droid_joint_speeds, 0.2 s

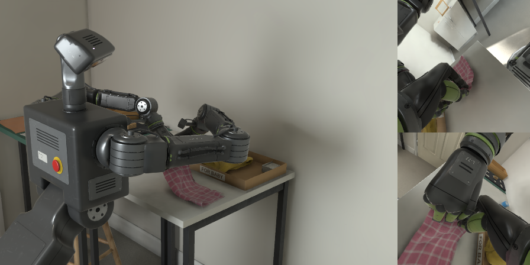R joints 85 18 -86 80 108 -60 -30, 473 60 87, -11 3 -99, 4 100 2, 0, tips 16 38 125, 19 55 126, 4 50 127, -13 47 122, -28 49 109. L joints 88 45 -91 113 101 -54 -29, 402 61 85, 6 0 -100, 3 100 0, 0, tips 11 -37 125, 17 -50 125, 4 -49 125, -13 -48 122, -28 -49 109. Torso joints 301. Base. Camera -680 -1190 753, 67 67 -31, 71 -70 2

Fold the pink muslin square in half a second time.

[0.10, 0.09, -0.03, 0.04, 0.14, -0.06, -0.09, 1.00, 0.000, 0.000, 0.000, 0.000, 0.000, 0.000, 0.000, 0.000, 0.000, 0.000, 0.000, 0.000, 0.000, 0.000, 0.000, 0.10, -0.14, 0.01, -0.01, -0.03, -0.05, 0.22, 1.00, 0.000, 0.000, 0.000, 0.000, 0.000, 0.000, 0.000, 0.000, 0.000, 0.000, 0.000, 0.000, 0.000, 0.000, 0.000, -0.004, 0.000, 0.000, 0.00]
